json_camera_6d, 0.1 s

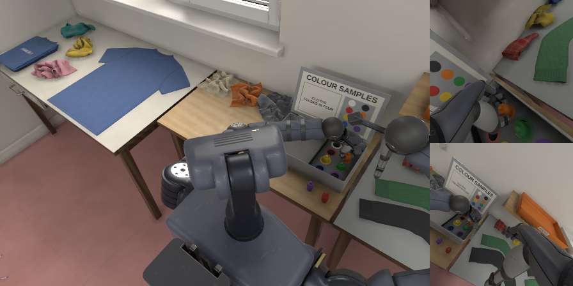R 443 41 775, 11 66 75, 64 -62 45, 96, tips 15 -12 123, 21 106 124, 4 106 125, -13 107 122, -28 104 102. L 505 47 1146, 11 66 74, -88 41 -24, 18, tips 14 -27 124, 25 -61 126, 6 -60 125, -10 -43 56, -22 -42 51. Base. Camera 1006, -11 -66 -75
{"right": {"position": [0.443, 0.041, 0.775], "rotation": [-0.761, -0.426, 0.490, 0.639, -0.622, 0.453], "gripper": 0.096, "thumb": [0.015, -0.012, 0.123], "index": [0.021, 0.106, 0.124], "middle": [0.004, 0.106, 0.125], "ring": [-0.013, 0.107, 0.122], "little": [-0.028, 0.104, 0.102]}, "left": {"position": [0.505, 0.047, 1.146], "rotation": [0.460, 0.628, -0.628, -0.881, 0.410, -0.235], "gripper": 0.018, "thumb": [0.014, -0.027, 0.124], "index": [0.025, -0.061, 0.126], "middle": [0.006, -0.060, 0.125], "ring": [-0.010, -0.043, 0.056], "little": [-0.022, -0.042, 0.051]}, "base": [0.000, 0.000, 0.000]}

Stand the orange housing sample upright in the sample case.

{"right": {"position": [0.442, 0.041, 0.775], "rotation": [-0.760, -0.426, 0.490, 0.640, -0.622, 0.452], "gripper": 0.096, "thumb": [0.015, -0.012, 0.123], "index": [0.021, 0.106, 0.124], "middle": [0.004, 0.106, 0.125], "ring": [-0.013, 0.107, 0.122], "little": [-0.028, 0.104, 0.102]}, "left": {"position": [0.504, 0.048, 1.147], "rotation": [0.460, 0.628, -0.627, -0.881, 0.411, -0.235], "gripper": 0.003, "thumb": [0.016, -0.040, 0.121], "index": [0.023, -0.051, 0.123], "middle": [0.006, -0.056, 0.124], "ring": [-0.010, -0.042, 0.056], "little": [-0.021, -0.041, 0.051]}, "base": [0.000, 0.000, -0.001]}
